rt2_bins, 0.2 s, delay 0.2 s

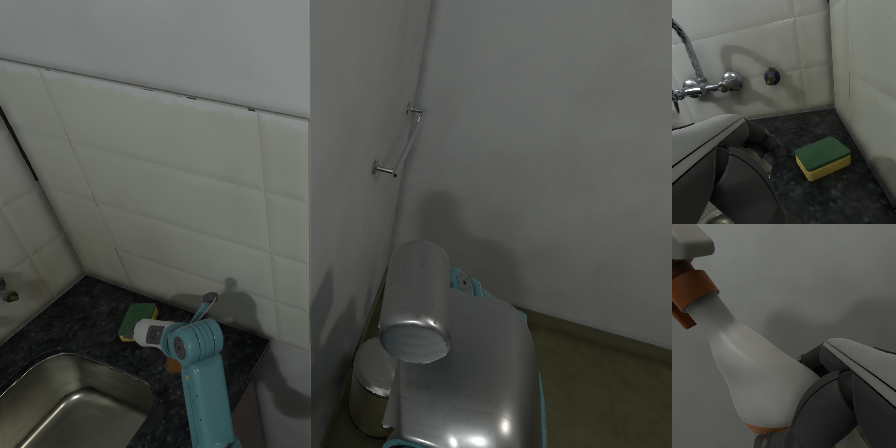R 278 -574 573, 87 -49 -3, -49 -87 5, 50, tips 14 14 124, 20 78 125, 3 79 126. L 742 130 947, 32 -45 -84, -92 -37 -15, 80, tips 15 1 124, 21 -94 125, 4 -94 125. Camera 232 496 1692, 25 -74 -63, -94 -35 4

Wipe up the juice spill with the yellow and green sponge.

0 128 128 128 128 128 128 162 128 128 128 128 128 128 128 128 128 128 128 128 128 128 128 42 128 128 128 128 128 128 128 128 128
